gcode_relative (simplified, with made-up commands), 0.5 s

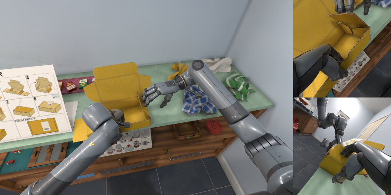R 526 -126 908, -5 51 -86, -7 86 51, 77, tips 17 -2 124, 28 91 125, 6 93 125, -17 94 121. L 471 41 838, -13 -2 -99, -96 26 12, 15, tips 17 -24 123, 24 -52 124, 6 -58 123, -13 -51 121. Base. Camera 127 -16 1395, 67 -13 -73, -19 -98 0

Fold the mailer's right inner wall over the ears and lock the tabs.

T1 G91 G1 X-1.5 Y21.4 Z-9.5 A5.4 B0.4 C-0.1 S62.8
T1 M100 (thumb) -0.7 5.7 -0.3
T1 M100 (index) -0.9 -8.8 -0.5
T1 M100 (middle) 0.0 -9.0 -0.3
T1 M100 (ring) 0.7 -7.6 -0.1
T2 G91 G1 X0.0 Y0.0 Z0.0 A0.0 B0.0 C0.0 S15.3
